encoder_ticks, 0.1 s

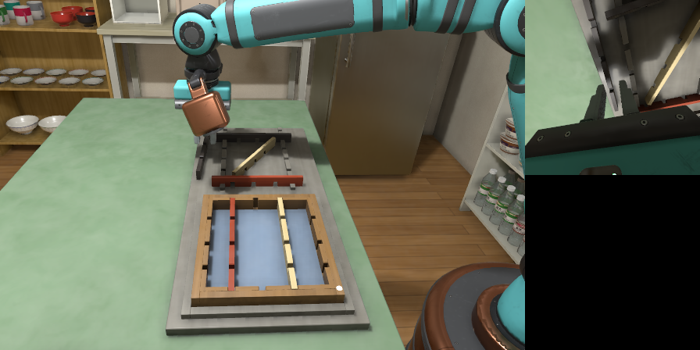R joints -5 22 80 0 78 -103, 871 69 876, 0 1 -100, -95 -30 0, 24. Camera 544 765 1264, 23 -81 -53, -96 -29 4
1994,2296,2961,2053,2932,875,24

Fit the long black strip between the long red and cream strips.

2015,2312,2940,2049,2936,860,24
